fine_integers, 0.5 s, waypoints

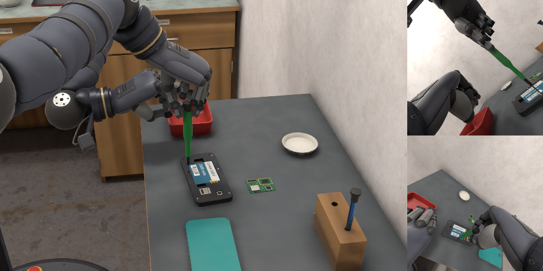R 426 -102 1026, -1 0 -100, 99 17 -1, 3, tips 15 35 124, 15 60 125, 7 45 62, -10 43 56, -22 42 51. L 408 9 964, 78 31 -54, -55 -5 -83, 0, tips 21 -44 80, 18 -46 124, 6 -43 74, -10 -40 66, -22 -39 59. Base. Camera 509 -868 1489, -6 83 -56, 100 7 -1
42569,-10184,102612,-20144,-23959,48,265,1517,3498,12449,1549,6048,12528,674,4478,6234,-1035,4330,5594,-2232,4160,5056,40764,903,96352,-17168,13741,-5994,0,2079,-4432,8008,1760,-4649,12410,614,-4327,7446,-987,-4037,6630,-2231,-3898,5929,0,0,0

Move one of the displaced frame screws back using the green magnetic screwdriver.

42591,-10191,102488,-20144,-23958,50,0,1663,4582,12145,1718,4964,12173,670,4485,6233,-1064,4269,5579,-2179,4159,5095,40759,884,96364,-17165,13745,-5985,0,2076,-4448,8009,1739,-4758,12489,615,-4326,7438,-985,-4037,6621,-2231,-3902,5927,22,-7,-2
